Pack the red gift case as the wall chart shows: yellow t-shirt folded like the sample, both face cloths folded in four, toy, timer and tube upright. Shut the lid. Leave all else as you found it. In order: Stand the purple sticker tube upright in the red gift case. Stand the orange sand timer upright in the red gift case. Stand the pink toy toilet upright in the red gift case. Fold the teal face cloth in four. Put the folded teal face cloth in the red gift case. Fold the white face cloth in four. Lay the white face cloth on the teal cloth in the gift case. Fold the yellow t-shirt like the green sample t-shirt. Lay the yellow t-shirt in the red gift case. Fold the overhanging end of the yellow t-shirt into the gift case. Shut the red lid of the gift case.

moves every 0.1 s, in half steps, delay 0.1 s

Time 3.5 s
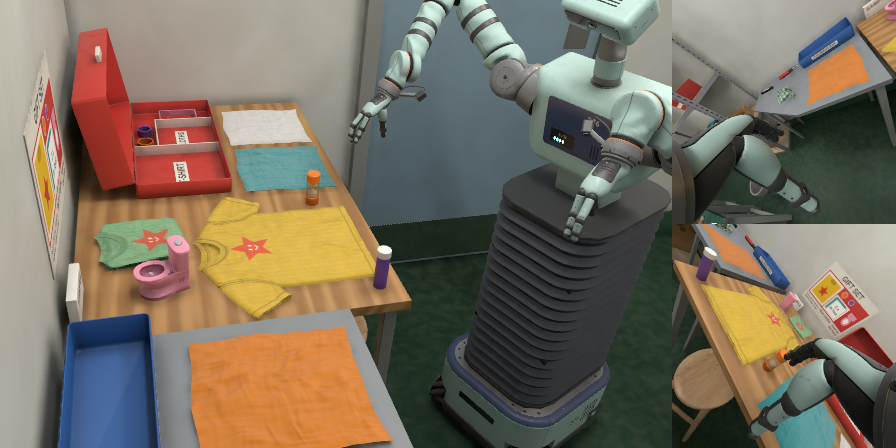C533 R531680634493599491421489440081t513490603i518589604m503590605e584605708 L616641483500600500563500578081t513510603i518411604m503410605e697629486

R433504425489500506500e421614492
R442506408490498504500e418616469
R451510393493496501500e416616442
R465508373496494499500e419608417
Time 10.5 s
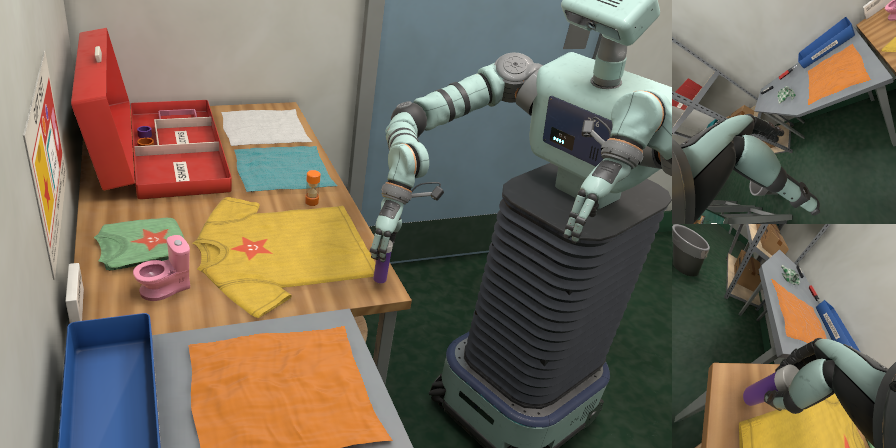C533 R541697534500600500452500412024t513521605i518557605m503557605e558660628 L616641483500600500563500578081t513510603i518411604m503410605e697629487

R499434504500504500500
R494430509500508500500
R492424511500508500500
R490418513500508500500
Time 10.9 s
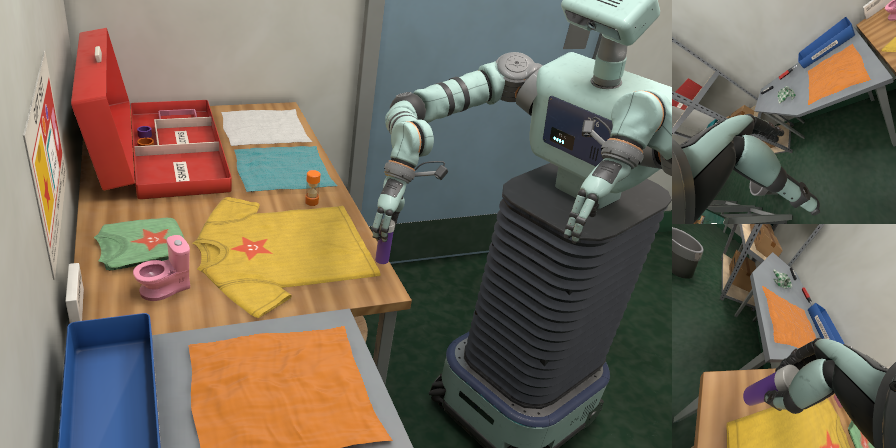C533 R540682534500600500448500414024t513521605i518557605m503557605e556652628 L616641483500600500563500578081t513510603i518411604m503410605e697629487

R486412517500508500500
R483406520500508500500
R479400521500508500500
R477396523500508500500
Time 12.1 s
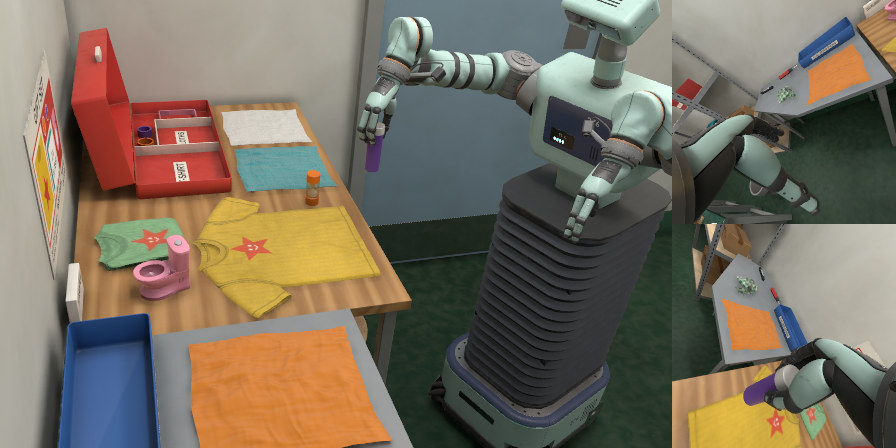C533 R530636543500600500437500422024t513521605i518557605m503557605e556626627 L616641483500600500563500578081t513510603i518411604m503410605e697629487

hold
hold
R501498504
hold
R501498504
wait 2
R503498503
R501506501e497508497 L500506503e500500500
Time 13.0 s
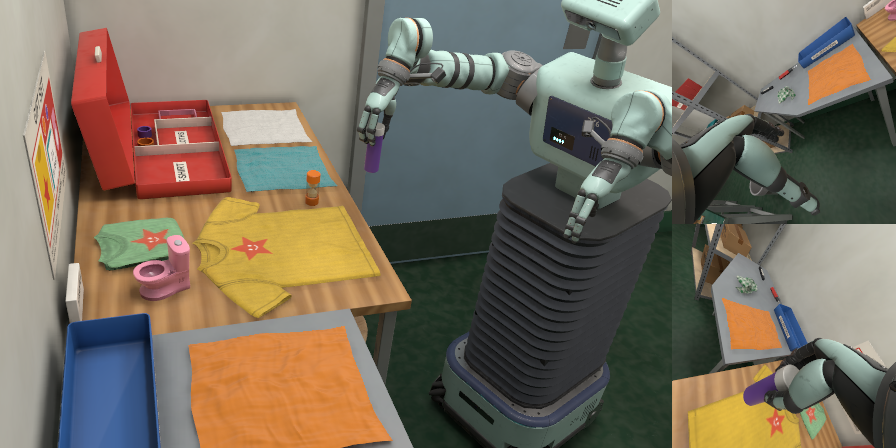C533 R530637544500600500437500422024t513521605i518557605m503557605e555627627 L616641483500600500563500578081t513510603i518411604m503410605e697629487

R499520501t500514497e493522496 L499520501e503502497
R497534500e489538494 L497532500e501516496
R497542500e484546496 L497542500e501524493
R499552501500500497500e482554499 L499552501501500499500e500534492
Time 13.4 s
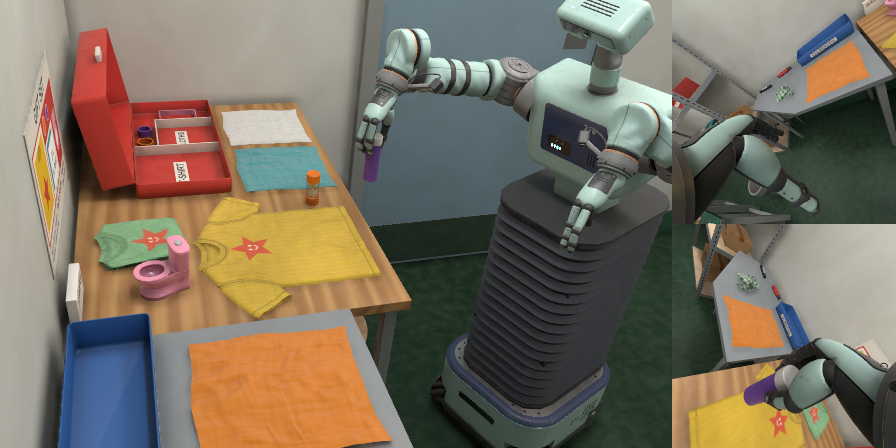C533 R530645543500600501437500422024t513521605i518557605m503557605e553634627 L616649483500600500563500578081t513510603i518411604m503410605e699631486

R501548501e482550499 L501548501e497536492
R503538503e483544497 L501538501e497536492
R501534504e483542494 L503532503e494536492
R501532504e483544494 L501532504e491538492
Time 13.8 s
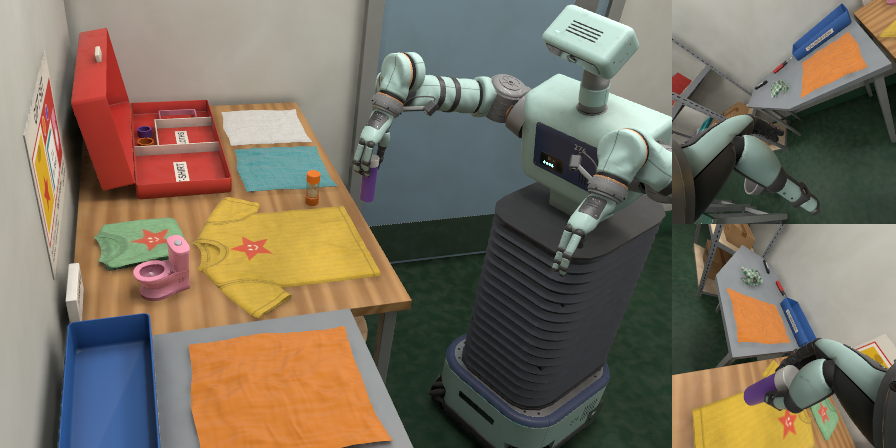C533 R530656543501600501437501422024t512521605i518557605m503557605e548644628 L615660482501600501563499578081t513510603i518411604m503410605e699639484

R500536503e483546494 L500536503e490542490
R501534501e484542493 L501534501e490542490
R501532501e484538493 L501530501e491538492
R503532503e483538494 L500530503e490540490
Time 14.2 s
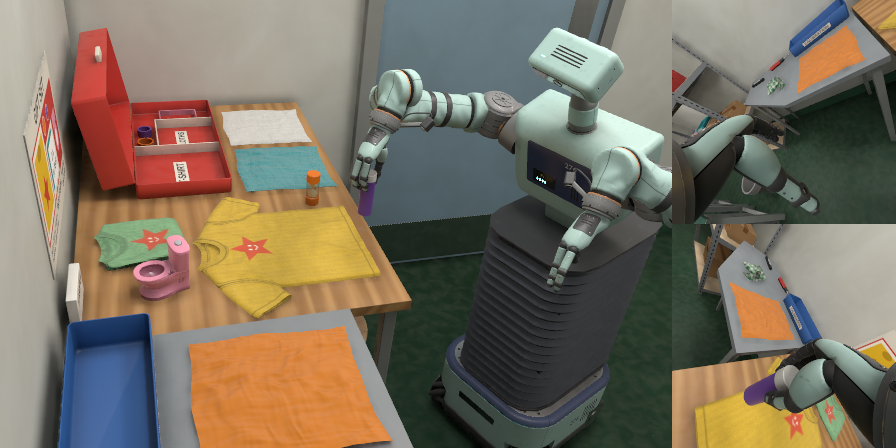C533 R529664543501600501438501422024t512521605i518557605m503557605e545653627 L615668482501600501563499578081t513510603i518411604m503410605e699647482

R501534504e482542496 L501536504e490544490
R501534504e483542494 L503536503e490548490
R503530503e483538494 L503530503e490544490
R504528504e483536494 L503530503e490544490
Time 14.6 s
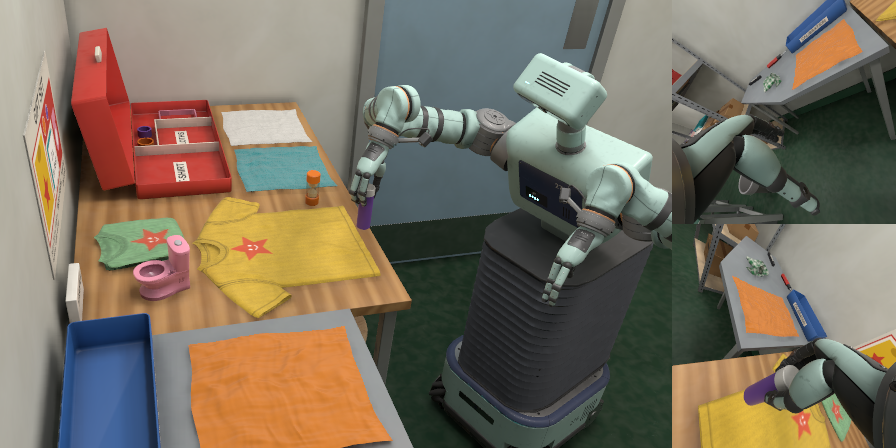C533 R529673543501600501438501422024t512521605i518557605m503557605e541662628 L615677482501600501563499578081t513510603i518411604m503410605e698657480

R506526506e483538494 L504528504e487550490
R503516506e486530494 L504518504499500501500e486548489
R504502504499500501500e493514499 L504504507e490528493
R506492506e499500501 L506492506
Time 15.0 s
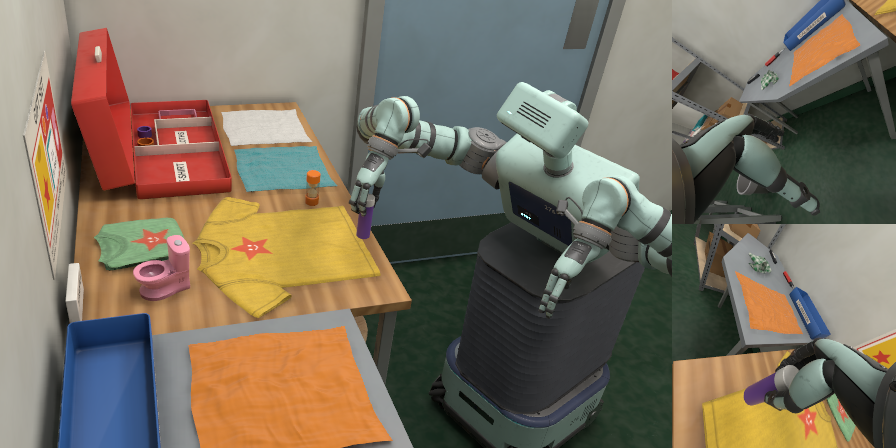C533 R530677543500600500437500422024t512521605i518557605m503557605e538667628 L616682483500600500563500578081t513510603i518411604m503410605e697666479

R507490507
hold
hold
hold
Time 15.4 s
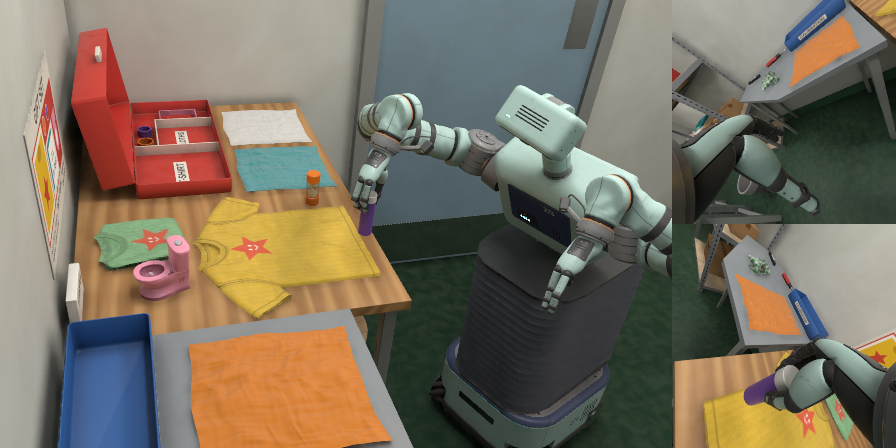C533 R531676544500600500438500422024t512521605i518557605m503557605e538666628 L617681483500600500563500578081t513510603i518411604m503410605e697665479

B501499500
B502494498
B505486496
B509478495
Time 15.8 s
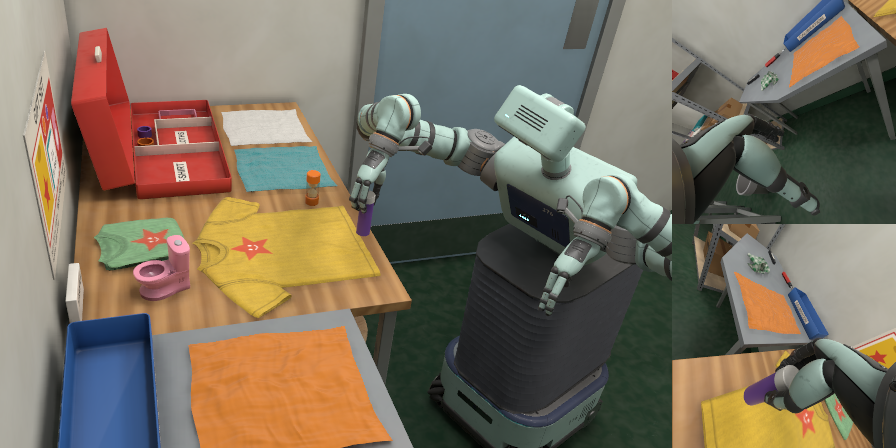C533 R528676546500600500437500422024t512521605i518557605m503557605e535666631 L614681485500600500563500578081t513510603i518411604m503410605e693665480

B512470493
R494502503500500500500 B514463490
R500498503 B517457489
B519451487
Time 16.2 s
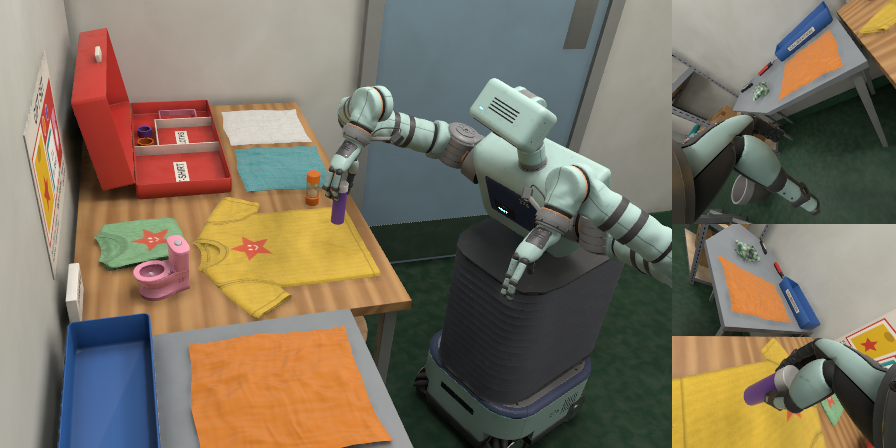C533 R511676559500600500435500424024t512521605i518557605m503557605e521666643 L595681495500600500565500576081t513510603i518411604m503410605e674665489

B520446486
B522442485
B523439484
B524436484
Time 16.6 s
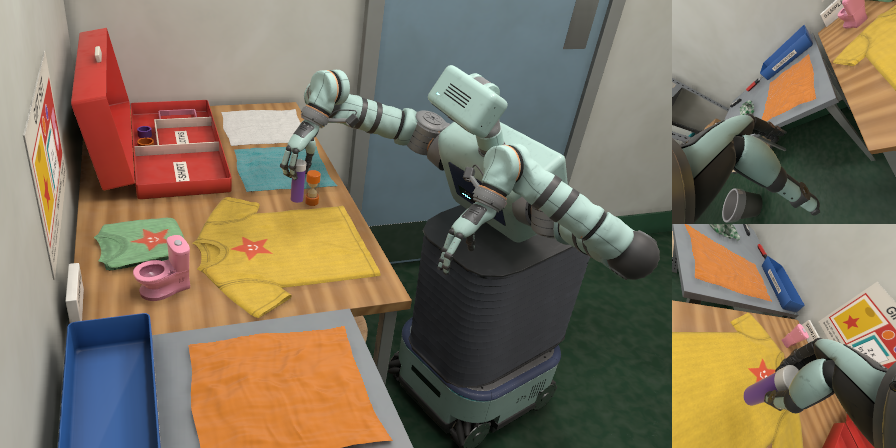C533 R485676581500600500432500427024t512521605i518557605m503557605e499666665 L566681514500600500569500573081t513510603i518411604m503410605e645665503

B524436484
B524436483
B524437483
B523440484
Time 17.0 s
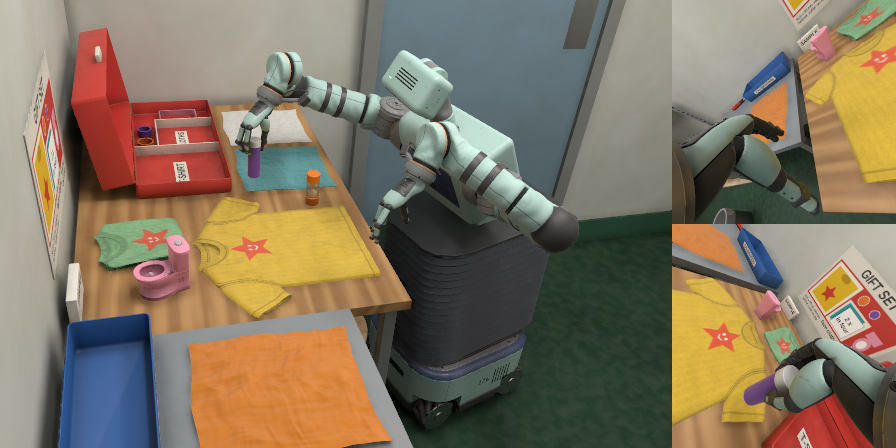C533 R457676607500600500428500431024t512521605i518557605m503557605e476666690 L535681536500600500572500569081t513510603i518411604m503410605e614665521

B522443485
B520447487
B518452488
B516459489
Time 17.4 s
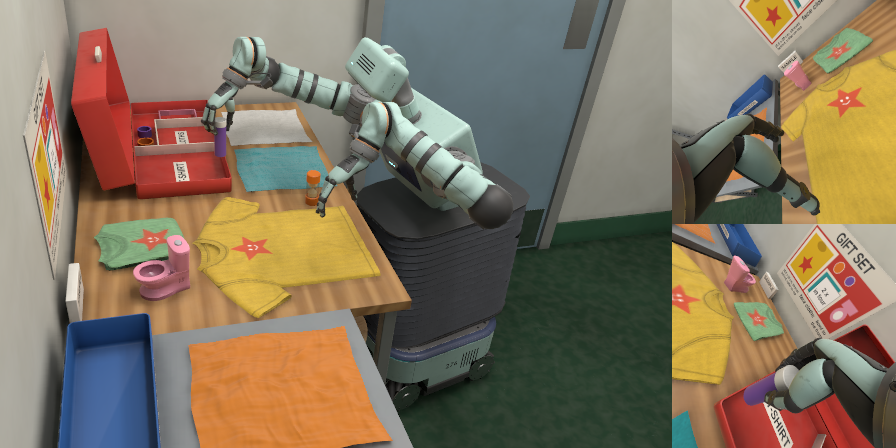C533 R435677631500600500425500434024t512521605i518557605m503557605e457666712 L509681556501600500575500566081t513510603i518411604m503410605e588665538

B514465491
B511472493
B508480495
Rt502514496m501496499 B505488497
